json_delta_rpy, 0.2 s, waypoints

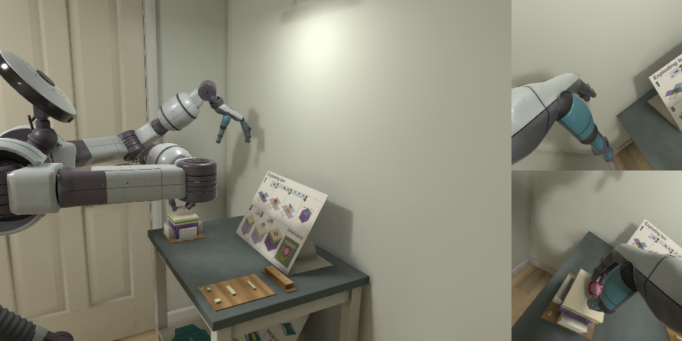R 604 252 929, 4 1 -100, 99 13 4, 36, tips 21 25 154, 34 81 155, 9 81 154. L 874 411 1178, 0 0 -100, -100 0 0, 119, tips 22 14 152, 30 -130 154, 6 -130 154. Base. Camera 350 -1244 1400, 35 91 -21, 93 -36 2

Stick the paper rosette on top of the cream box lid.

{"right": {"position": {"x": 3.5, "y": 0.2, "z": -15.0}, "rotation": {"roll": -0.3, "pitch": 0.4, "yaw": 0.1}, "grip": 0.18, "thumb": {"thumb_x": -0.1, "thumb_y": 4.8, "thumb_z": -1.0}, "index": {"index_x": 0.0, "index_y": -2.4, "index_z": -0.5}, "middle": {"middle_x": 0.0, "middle_y": -1.6, "middle_z": -0.5}}, "left": {"position": {"x": -0.1, "y": -1.0, "z": -0.9}, "rotation": {"roll": 0.0, "pitch": 0.2, "yaw": 0.0}}, "base": {"forward": 0.3, "left": 0.0, "turn_left": 0.0}}
